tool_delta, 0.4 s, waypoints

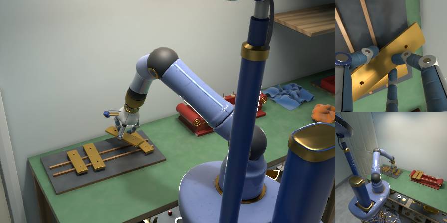R -153 961 1386, -28 93 23, 21 -17 96, 31, tips 0 -32 146, 8 5 139, -23 17 146. Base. Camera 1042, 2 52 85, 100 -4 0

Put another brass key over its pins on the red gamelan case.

R469549456500500500485t500522491i503503502m519473485 B500500500
